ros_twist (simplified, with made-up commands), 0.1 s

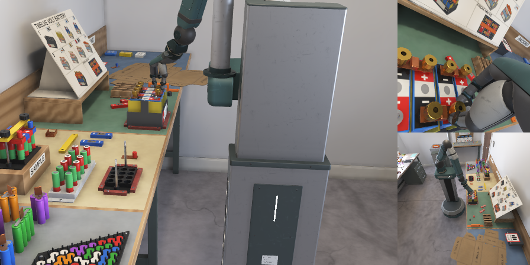R 386 385 953, 2 0 -100, 66 75 1, 7, tips 13 31 125, 16 62 126, 7 45 69. Base. Camera -1255 207 1431, 93 1 -37, 3 -100 4

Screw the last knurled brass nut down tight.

twist: {linear: {x: 0.000, y: 0.000, z: 0.000}, angular: {x: 0.00, y: 0.00, z: 0.00}}
gripper: {position: 0.000}
thumb: {thumb_x: -0.028, thumb_y: -0.147, thumb_z: 0.034}
index: {index_x: -0.020, index_y: 0.136, index_z: 0.033}
middle: {middle_x: 0.000, middle_y: 0.000, middle_z: 0.000}
cmd_vel: {linear: {x: 0.000, y: 0.000}, angular: {z: 0.00}}
